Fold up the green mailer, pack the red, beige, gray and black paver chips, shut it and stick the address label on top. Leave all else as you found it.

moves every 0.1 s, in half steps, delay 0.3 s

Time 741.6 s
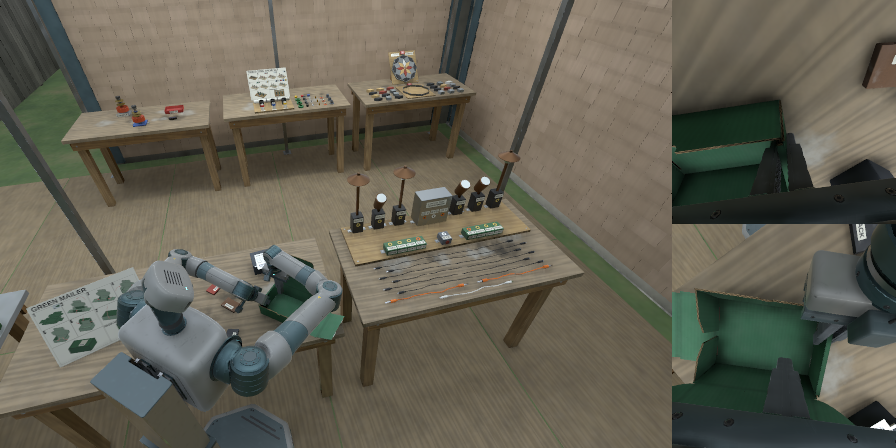C540 R430838516501600504410500543000e489769458 L408857518520588543410500543009e317785519

R613508432519500490500e595498402
R611510431519500490500e589496396
R613508432519500490500e584494389
R610508433519500490500e579496381
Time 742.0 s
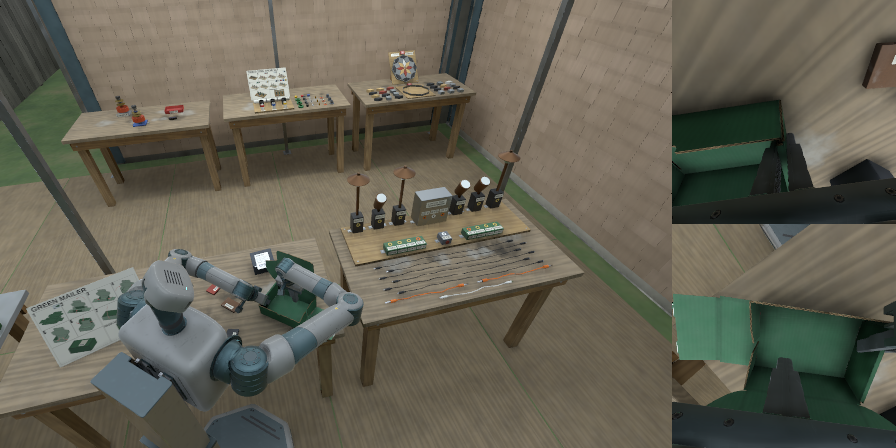C540 R450838504507599515410500543000e509769443 L408857518520588543410500543009e317785519

R612508434519500490500e573496376
R610508433520500488500e568496368
R610510433520500488500e558496365
R609514435519500490500e548494362
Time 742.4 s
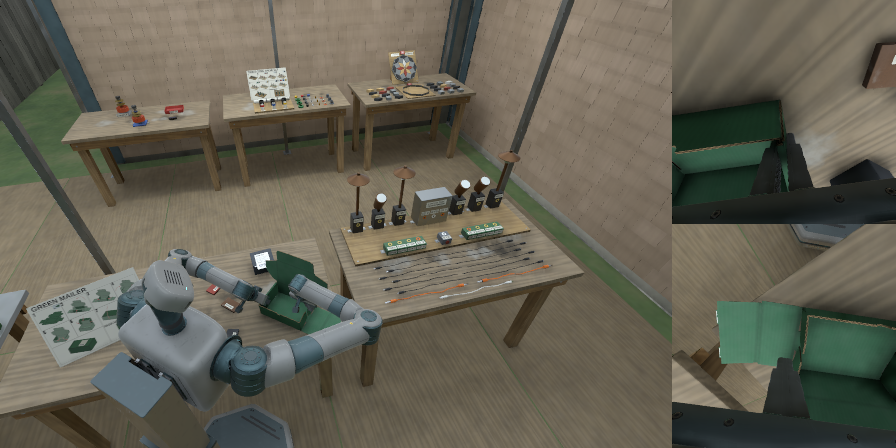C540 R470840492512596527410500543000e525768423 L408857518520588543410500543009e317785519

R604526439516500493500e538496368
R600540443513500493500e528496378
R594560449
R585570458
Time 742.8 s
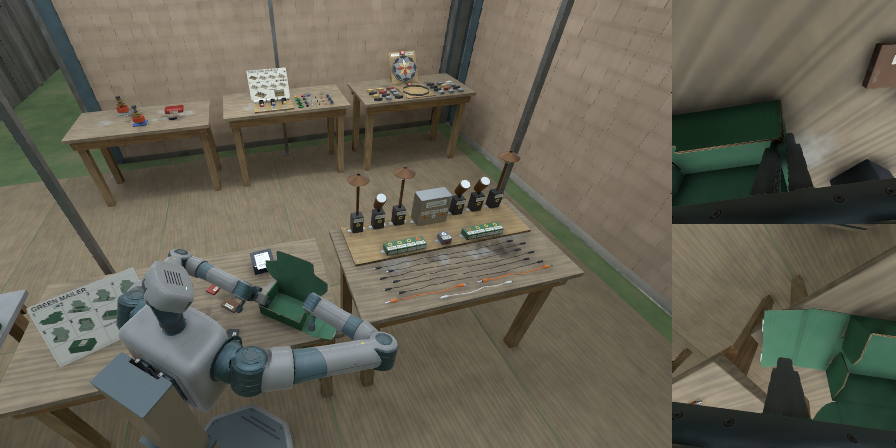C540 R489842481518591538409500542000e535767399 L408857518520588543410500543009e317785519

R557554472503502499500
R528528486
hold
hold
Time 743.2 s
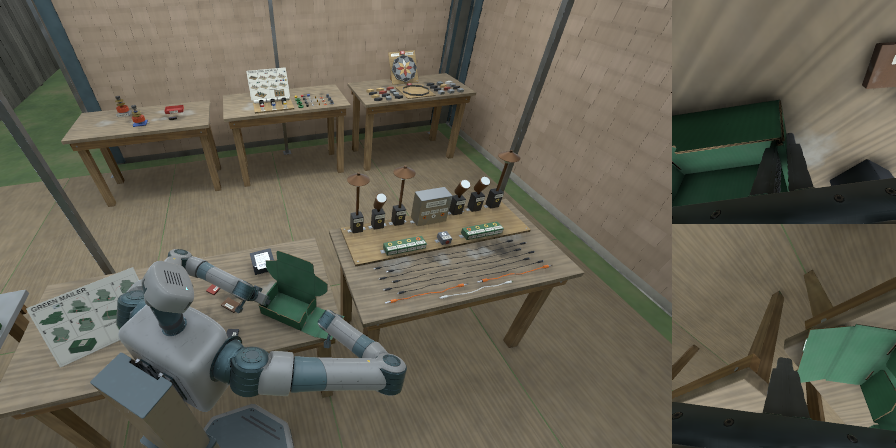C540 R503850473520589542409500542000e539767380 L408857518520588543410500543009e317785519

hold
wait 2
R498500504
R497500505
hold
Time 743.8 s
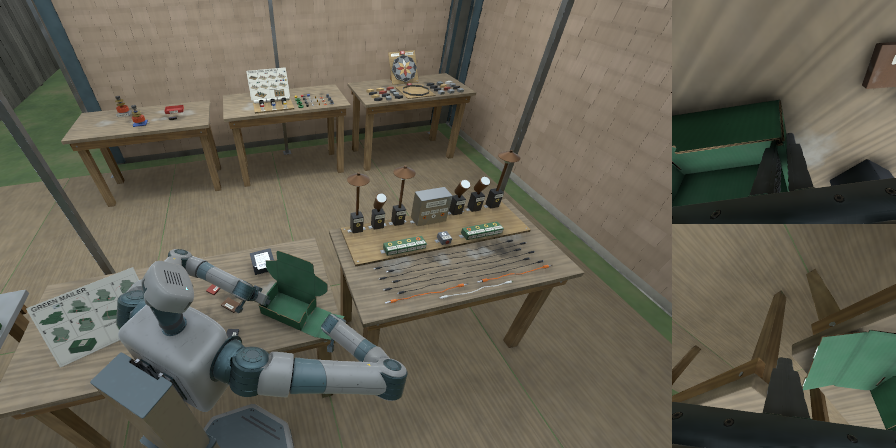C540 R507854471520588543410500543000e539768376 L408857518520588543410500543009e317785519

hold
hold
R498512499500500500540
R498524499500500500540
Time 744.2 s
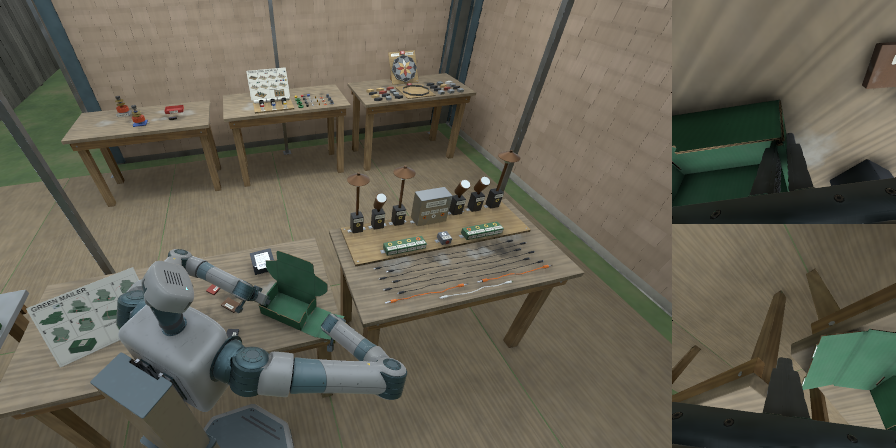C540 R507854472520588543410500543000e539768377 L408857518520588543410500543009e317785519

R498534499500500500540
R498532499500500500514
R492518502
R483500506501500503500
R470478513506500515500
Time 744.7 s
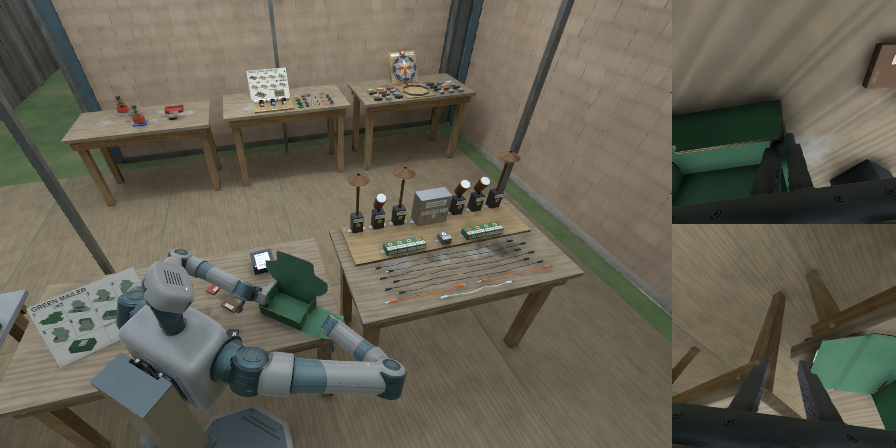C540 R507857472520588543410500543043e539770377 L408857518520588543410500543009e317785519

R463464518512498527500
R453458522518498537500
R443464528521500541500
R433478531520500543500e502498480
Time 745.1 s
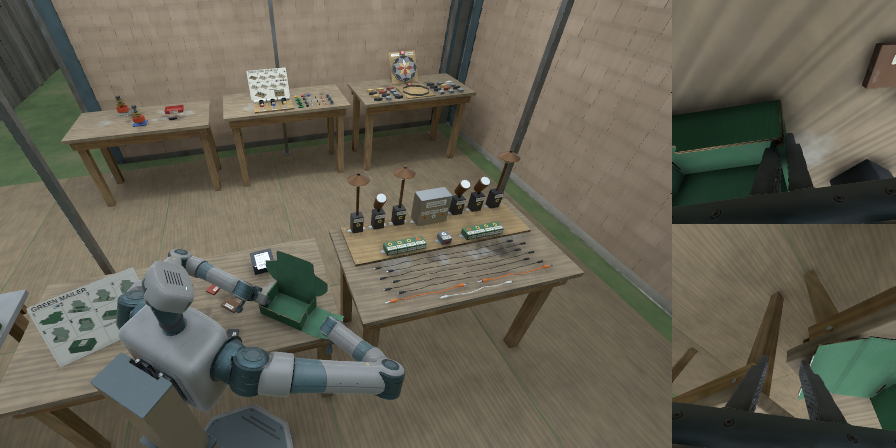C540 R505859472518588543410497543047e538771378 L408857518520588543410500543009e317785519

R429492534520500543500e499508490
R435494531521500541500
R441492529521500541500
R435478531521500541500
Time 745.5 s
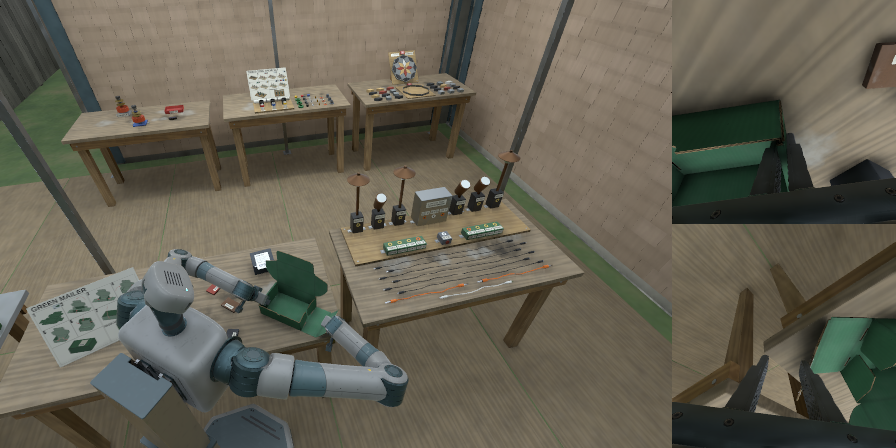C540 R496852476498585553413472542048e539769372 L408857518520588543410500543009e317785519

R425464536521498541500
R411460542515498531500
R401464546509498521500
R398478549503500506500e479550566
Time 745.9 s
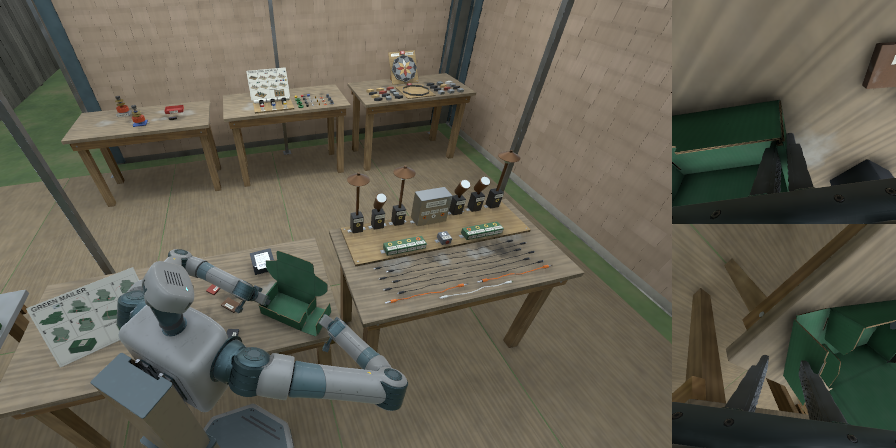C540 R487851481481576562422450538048e539771370 L408857518520588543410500543009e317785519

R402492544497500496500
R421508536492500482500
R443520525485500469500
R466524516483500461500
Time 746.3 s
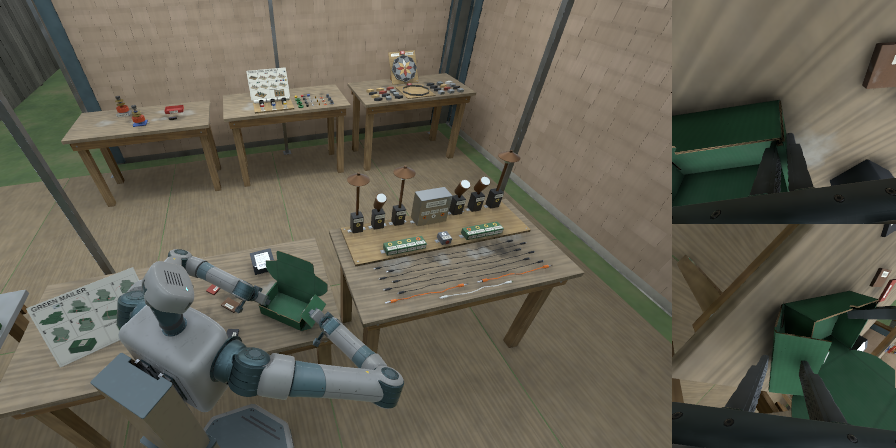C540 R470845489468566568432434532048e537777376 L408857518520588543410500543009e317785519

R482524508479500459500
R494522503478500458500
R496522503478500456500e466498600
R497524501478500456500
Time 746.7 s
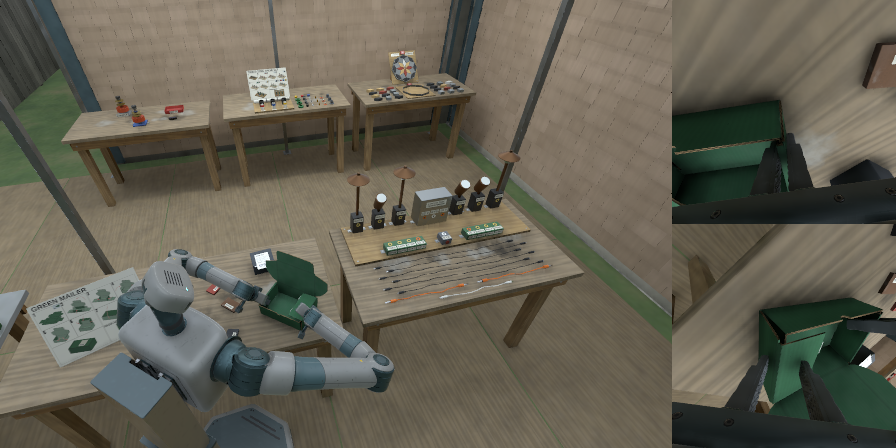C540 R458847494478574563424447536048e531784392 L408857518520588543410500543009e317785519

R497526501480500457500
R500526500480500457500
R503524499481500460500
R516518493486500472500
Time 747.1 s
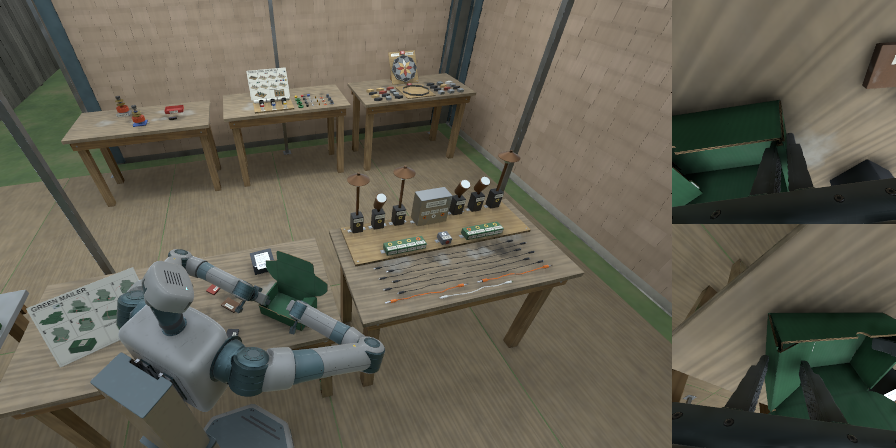C540 R457850495496584554414469541048e525785408 L408857518520588543410500543009e317785519

R527514488e497494510
R527508488e509492491
R518504492
hold
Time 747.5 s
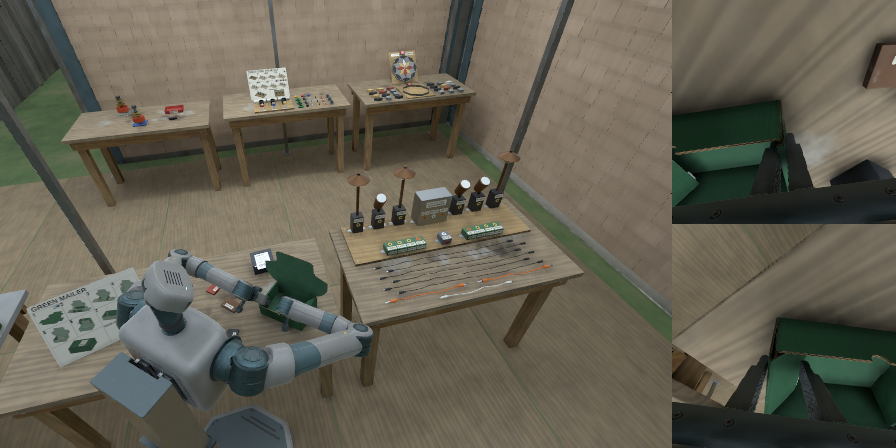C540 R457855495518588544410498543048e517786422 L408857518520588543410500543009e317785519

hold
hold
R503500499500500500460 L499520497499500502535
R503500499500500500460
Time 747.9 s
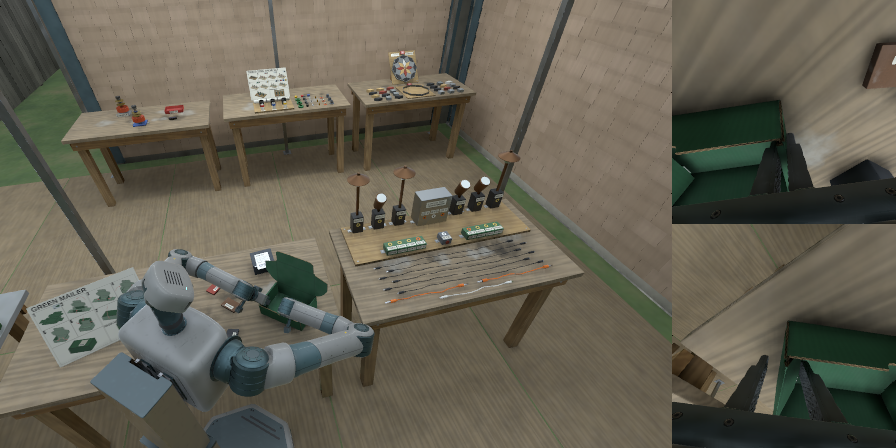C540 R460856493520588543410500543049e519785421 L408857518520588543410500543009e317785519

R505500498498502499473
R500498500500500500500
hold
hold
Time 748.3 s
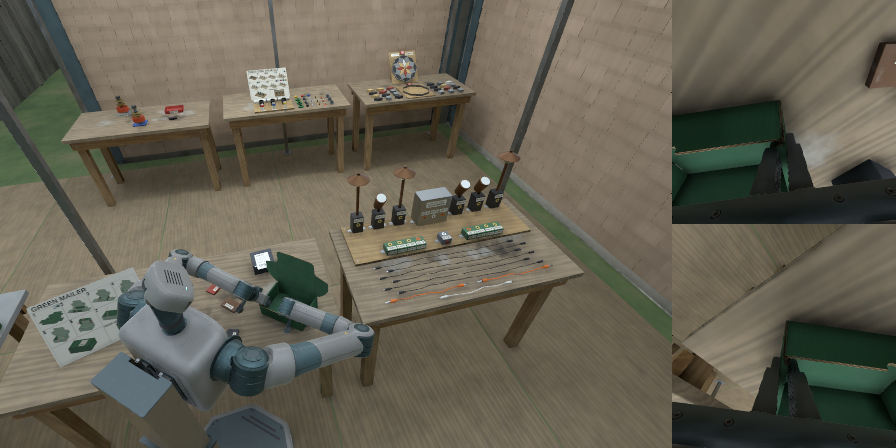C540 R461856493520588543410499543010e519785421 L409858517520588543410500543009e318786519

R498498499501500498497
L499496497501500498500
L496472491
R499498497500500500500 L492428482
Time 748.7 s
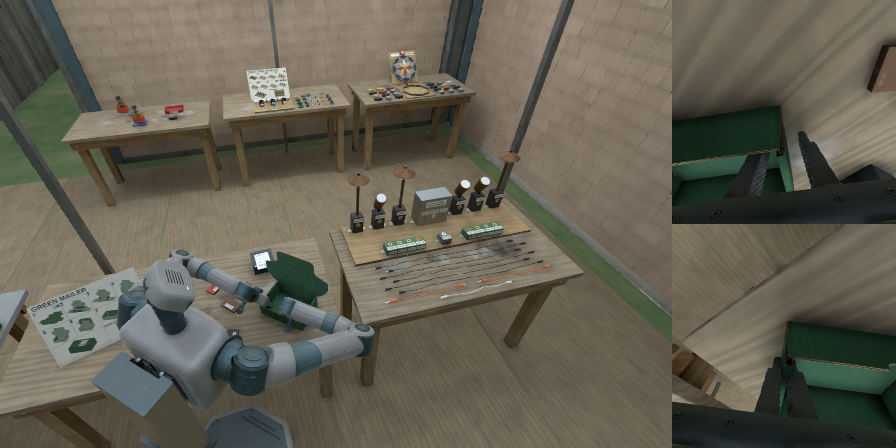C540 R461856494520588543410500543009e519785420 L409860518519588543410499543044e317787518

L491392475500500500500e506450522
L498380471496500503500e518442526
L522400476490500506500e546444525
L563434485478500511500e580454521
